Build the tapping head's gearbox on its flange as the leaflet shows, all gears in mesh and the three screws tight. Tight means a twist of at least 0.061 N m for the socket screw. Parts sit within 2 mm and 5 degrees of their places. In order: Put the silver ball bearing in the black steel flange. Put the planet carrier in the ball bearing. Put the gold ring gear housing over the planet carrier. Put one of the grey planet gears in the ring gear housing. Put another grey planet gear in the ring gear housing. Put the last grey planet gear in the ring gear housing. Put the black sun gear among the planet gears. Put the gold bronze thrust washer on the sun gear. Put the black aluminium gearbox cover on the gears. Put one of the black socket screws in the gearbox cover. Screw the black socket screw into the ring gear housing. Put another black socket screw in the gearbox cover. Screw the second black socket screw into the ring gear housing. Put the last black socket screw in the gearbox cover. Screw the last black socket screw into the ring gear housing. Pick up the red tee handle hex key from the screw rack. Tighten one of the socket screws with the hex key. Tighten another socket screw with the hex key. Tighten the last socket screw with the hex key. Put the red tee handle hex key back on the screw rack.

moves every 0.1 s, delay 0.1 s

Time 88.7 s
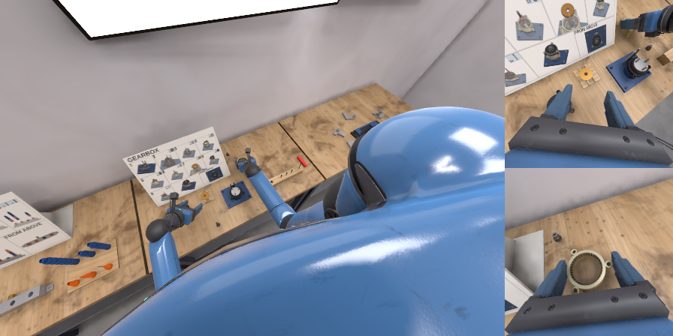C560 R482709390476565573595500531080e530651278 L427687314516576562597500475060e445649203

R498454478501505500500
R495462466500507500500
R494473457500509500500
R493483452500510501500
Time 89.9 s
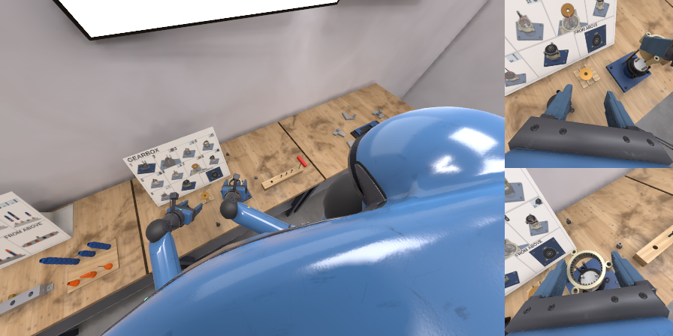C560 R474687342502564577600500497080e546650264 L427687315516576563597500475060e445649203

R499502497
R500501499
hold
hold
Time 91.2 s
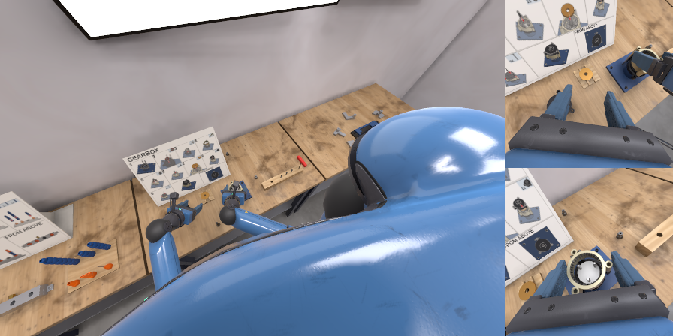C560 R474697339504564577600500495080e545650265 L427687315516576563597500475060e445649203

R500507500
R500505500
R500502499
hold
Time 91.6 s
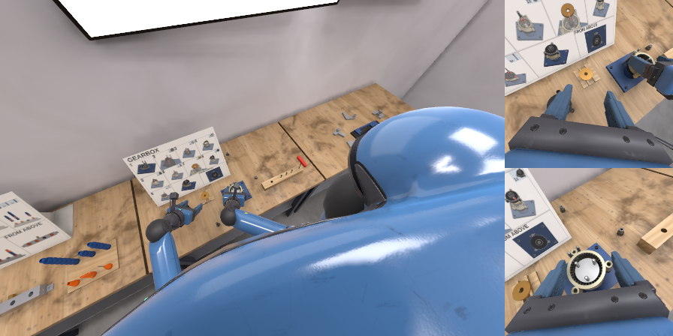C560 R474700339504564577600500495080e545651265 L427687315516576563597500475060e445649203

hold
R500499500
R500499500499500500510
R500499500500500500506
R500499500500500500500
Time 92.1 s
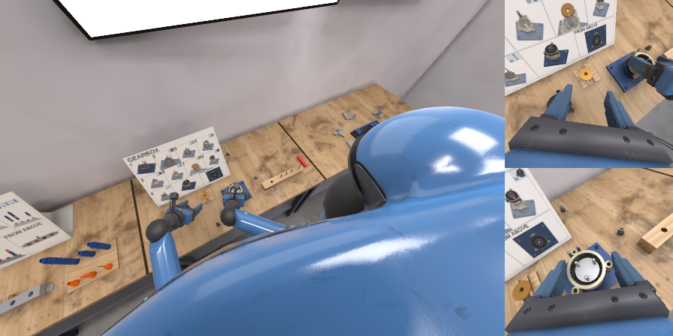C560 R474700339504564576600500495080e545650265 L427687315516576563597500475060e445649203

hold
hold
hold
hold
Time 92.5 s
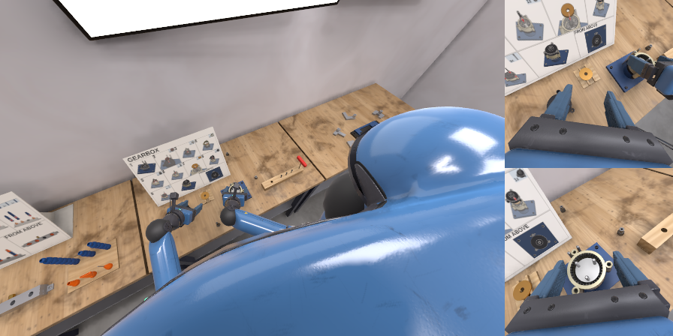C560 R474700339504564576600500495086e545650265 L427687315516576563597500475060e445649203

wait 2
R500496500
R500491500
R500484500
R502480502500500500464
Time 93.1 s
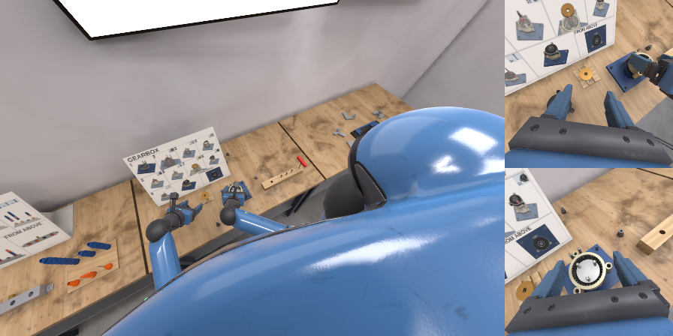C560 R474698339504564576600500495086e545650265 L427687315516576563597500475060e445649203

R512482513498498500500
R523488525496495500500
R530495531495493500500
R533501534495493499500
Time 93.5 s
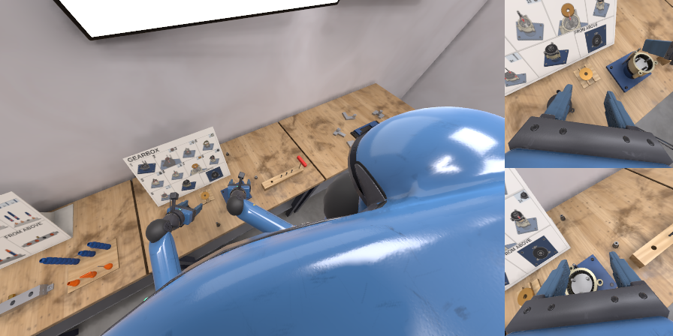C560 R481691346500568573600500500067e548650262 L427687315516576563597500475060e445649203

R533507535495493499500
R530512533496493500500
R525521528496494500500
R520529521497495499500
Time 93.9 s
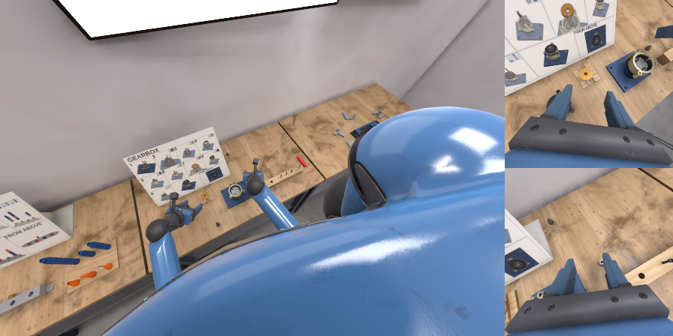C560 R495695361493573568599500511050e545650255 L427687315516576563597500475060e445649203

R513527513
R505521505499499500500
R501513501
R501507500
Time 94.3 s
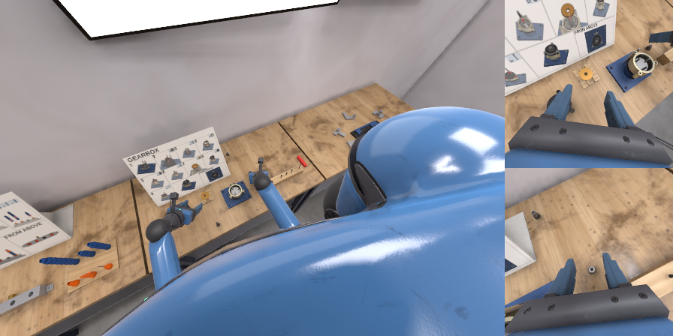C560 R499705365491575565599500514050e541650256 L427687315516576563597500475060e445649203

R500504499
hold
R500501500
hold
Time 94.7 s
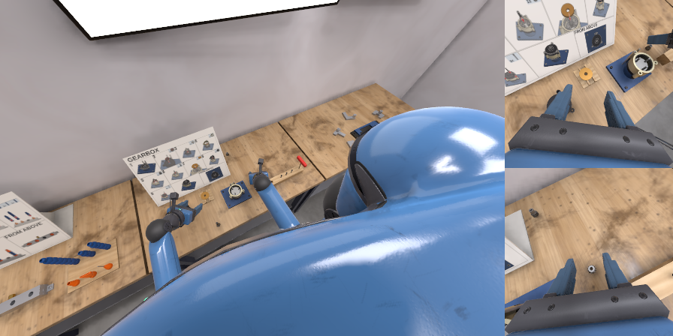C560 R499707365491575565599500514050e541650257 L427687315516576563597500475060e445649203

hold
hold
R500505500500500500486
R500511500
R500512501
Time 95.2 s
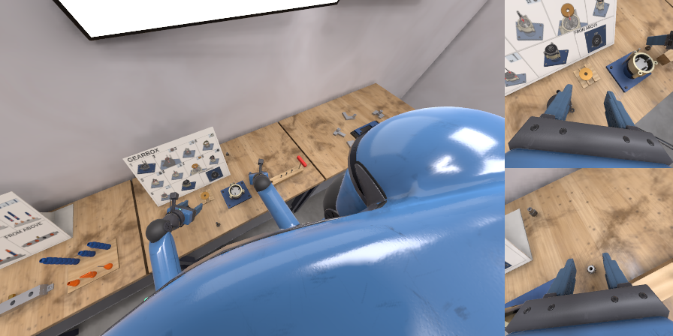C560 R499709365491575565599500514050e541650257 L427687315516576563597500475060e445649203

R500510501
R501506500
hold
R500499500
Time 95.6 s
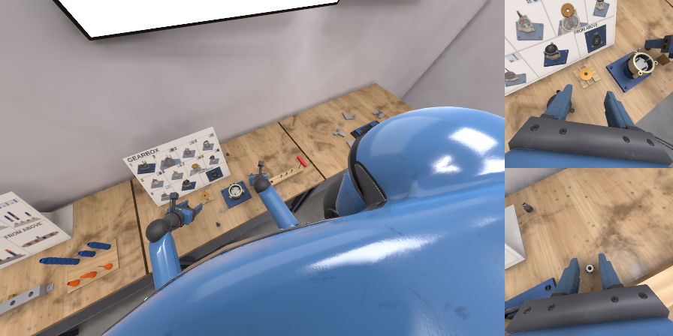C560 R500713365491575565599500514036e540650258 L427687315516576563597500475060e445649203

R499499500501500500464
hold
R500500500
hold
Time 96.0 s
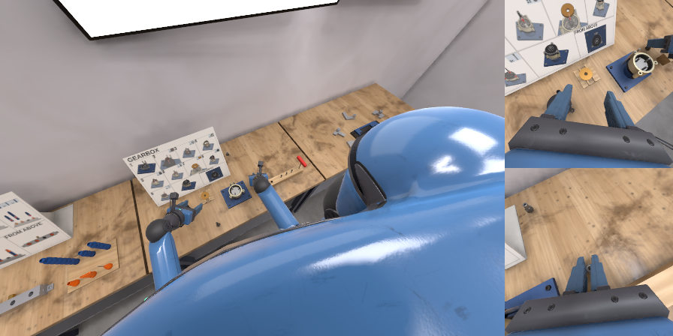C560 R499713366491575566599500514012e540650258 L427687315516576563597500475060e445649203

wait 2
R500492500
R499483499
R490476492500499500500
R480473484500498500500
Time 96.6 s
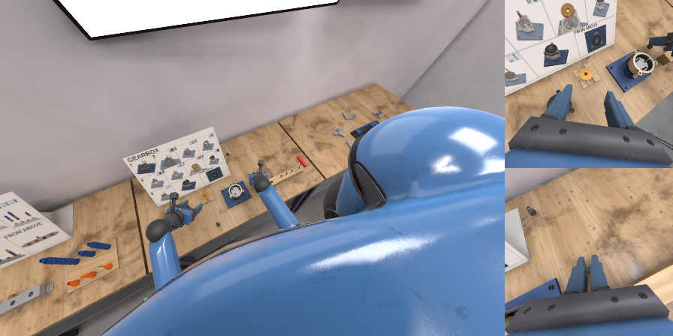C560 R499709365491575566599500514012e541650257 L427687315516576563597500475060e445649203

R472473478500496500500
R467474475500495500500
R465475473500496500500
R465476473500496500500
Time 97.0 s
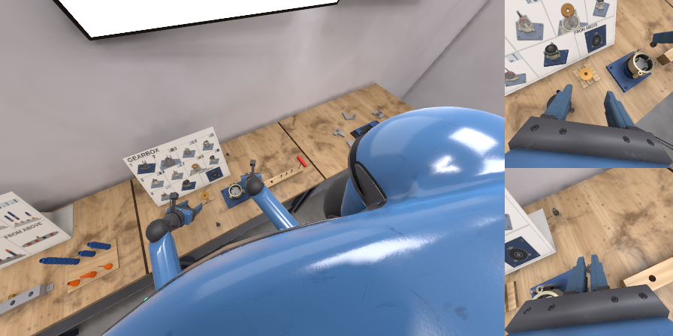C560 R488697357488575565598500519012e545650256 L427687315516576563597500475060e445649203

R466478473499495501500
R467482475499495501500
R474491480500497500500
R482499486500498500500
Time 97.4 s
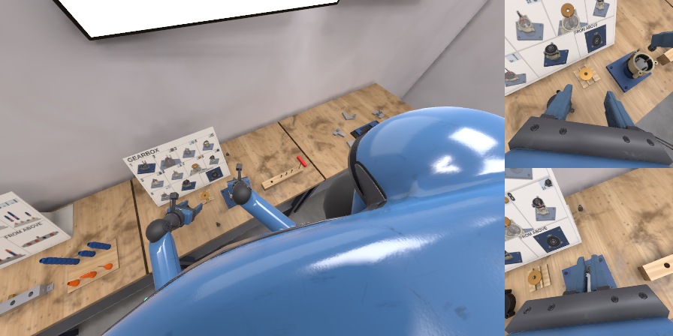C560 R473688345483575564597500525012e547650260 L427687315516576563597500475060e445649203

R490504493
R496505498
hold
R500501500
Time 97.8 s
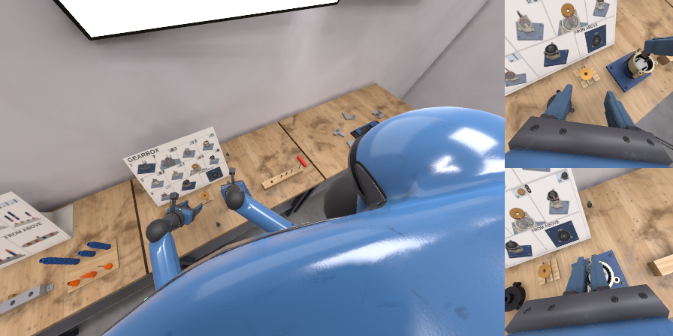C560 R468688342482575564596500527012e546650262 L427687315516576563597500475060e445649203

hold
hold
hold
R501505499
R501509499
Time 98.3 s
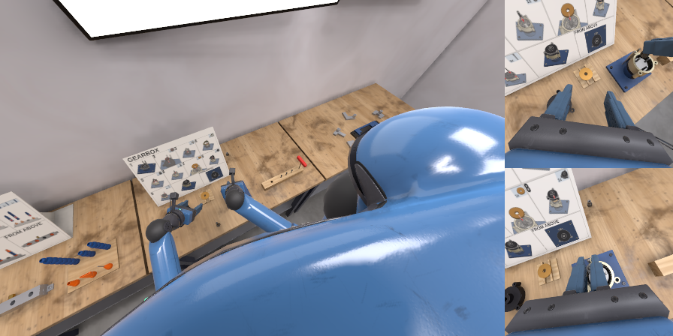C560 R468689342482575564596500527012e546650262 L427687315516576563597500475060e445649203

R500511500
R500512500
R500511500
R500508500
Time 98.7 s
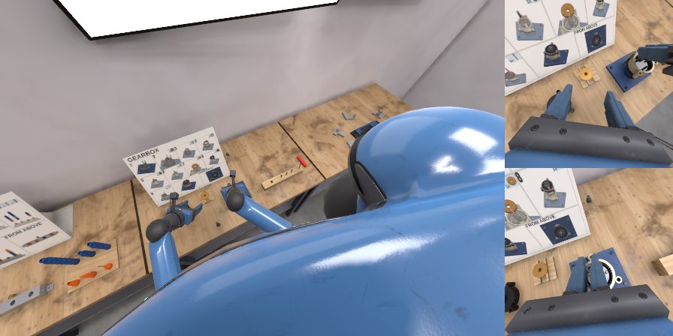C560 R468694342482575564596500527012e546650262 L427687315516576563597500475060e445649203

R500507500
R500505500
R500503500
hold
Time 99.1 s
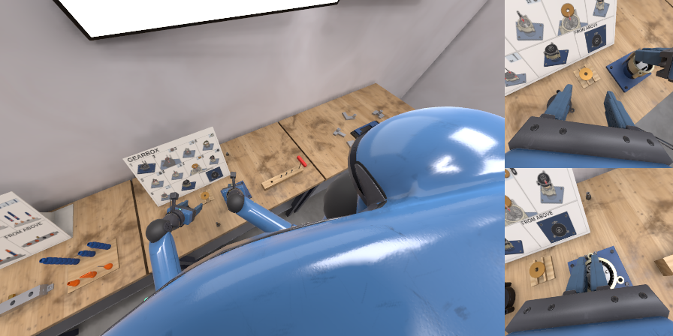C560 R468697342482575564596500527012e546650262 L427687315516576563597500475060e445649203

hold
R500500500
R500500500500500500510
R500500500500500500506
hold
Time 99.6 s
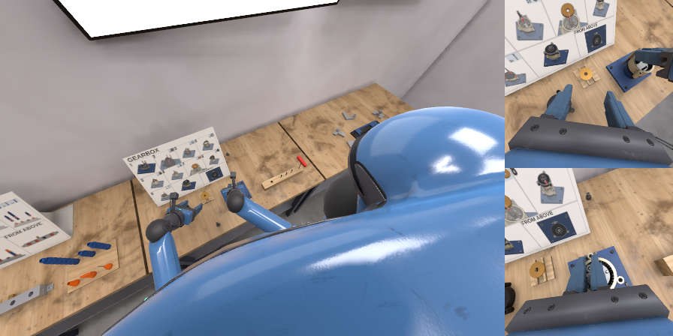C560 R468697342482574564596500527012e546650262 L427687315516576563597500475060e445649203

hold
hold
R500499500
hold
hold
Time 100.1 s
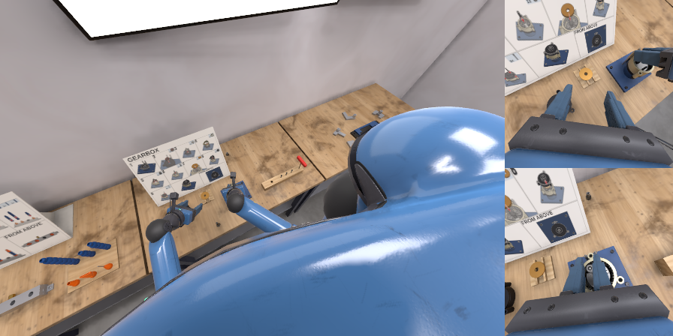C560 R468697342482575564596500527018e546650262 L427687315516576563597500475060e445649203

hold
R500494500
R500487501499502502518
R500483505494511510500
R500482510489522519500
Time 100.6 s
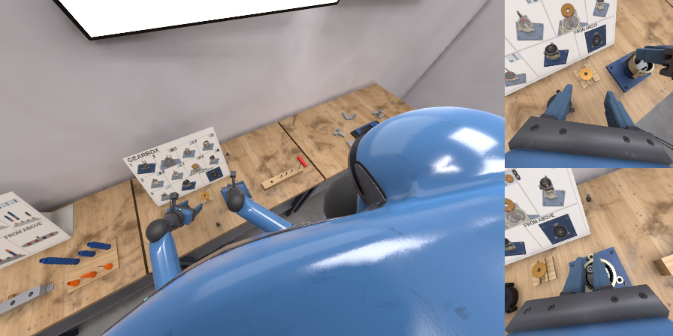C560 R468694342482575564597501526018e546650262 L427687315516576563597500475060e445649203

R500488515486530525500
R499495517484534528500
R499500517483535529500
R498501517484536530500
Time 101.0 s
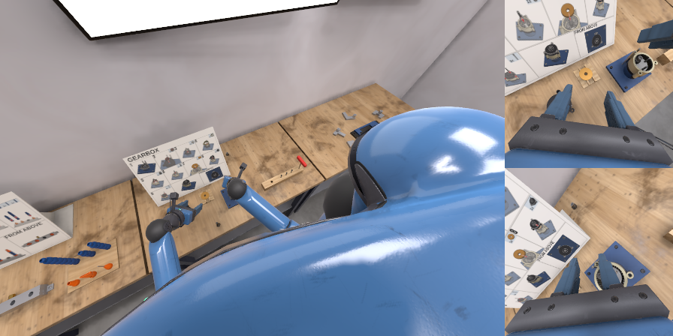C560 R468689348479580557591537481036e541651264 L427687315516576563597500475060e445649203

R498502517484536530500
R499503517483535530500
R499503517483535530500
R498503518483536530500
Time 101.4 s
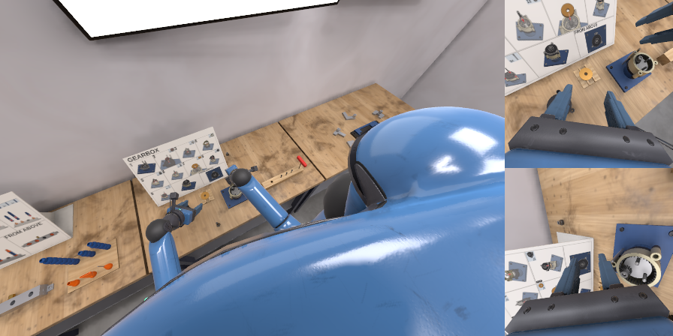C560 R467690355470581550542558431036e537651266 L427687315516576563597500475060e445649203

R498504519484535530500
R499505519484535530500
R499505518483535530500
R499504518483535530500
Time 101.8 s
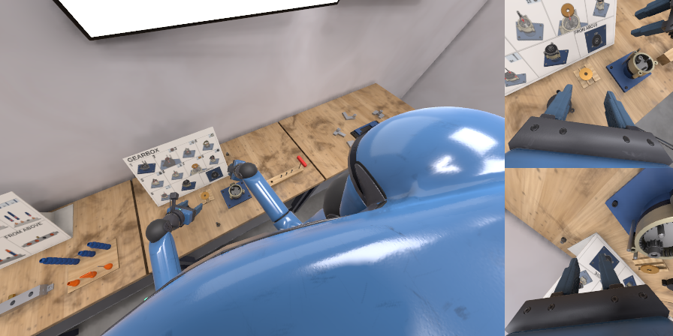C560 R467692364460577550473542413036e535651268 L427687315516576563597500475060e445649203

R499505518481535529500
R499506518479534529500
R499506518477533529500
R499506518474532529500
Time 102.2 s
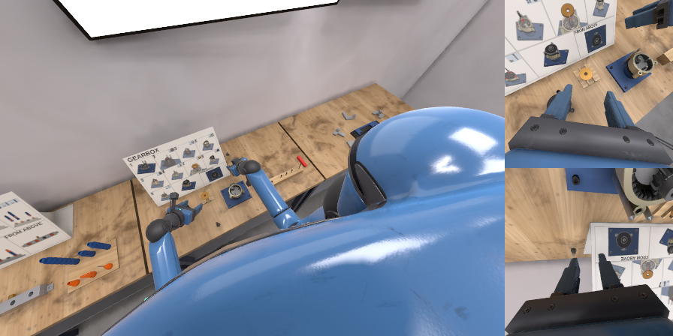C560 R466695372453571552422494437036e533651272 L427687315516576563597500475060e445649203

R499506517473532528500
R499506517473531527500
R499506517472531527500
R500505517470531527500
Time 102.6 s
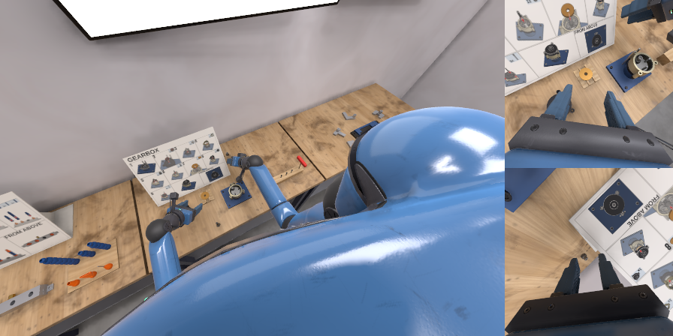C560 R466698380446569549419442492036e530651279 L427687315516576563597500475060e445649203

R500506517470530526500
R499506518469530526500
R499506517468530525500
R498506517467529523500
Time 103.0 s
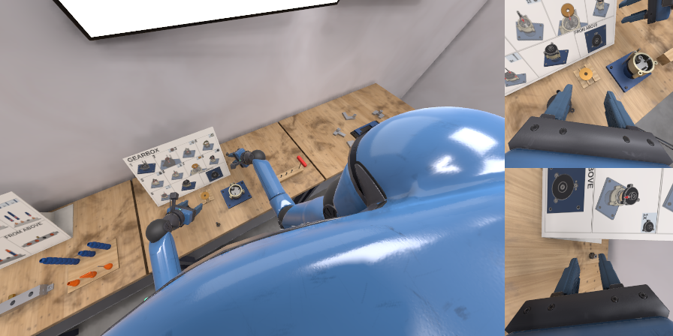C560 R466700388440566544459426554036e528649287 L427687315516576563597500475060e445649203

R496507518466529523500
R494506519466529522500
R489507521467527522500
R484508523470525520500
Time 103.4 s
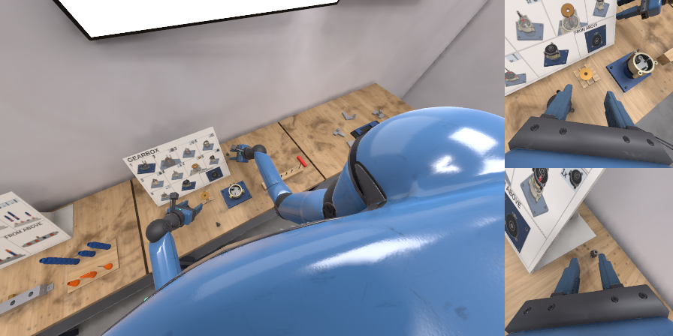C560 R464703396434564539515460591036e525646299 L427687315516576563597500475060e445649203

R482507521478519514500
R481504516487511508500
R486502509495505503500
R493501504499502501500
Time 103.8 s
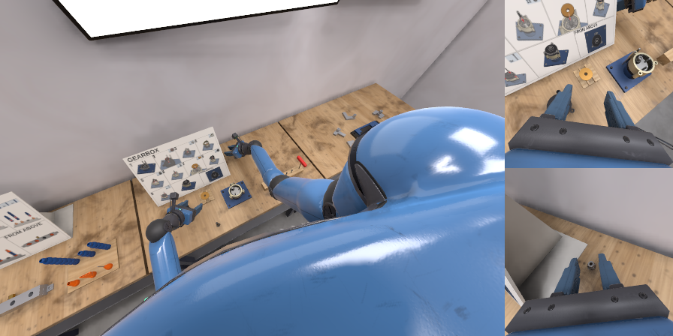C560 R457706405430561537546499589036e520638313 L427687314516576563597500475060e445649203

R497501501
hold
hold
R500500500
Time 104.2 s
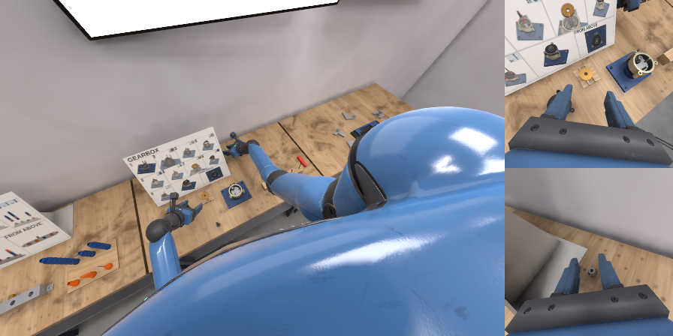C560 R454707406430561538548500588036e519637316 L427687315516576563597500475060e445649203

hold
hold
R500505500
R500511500
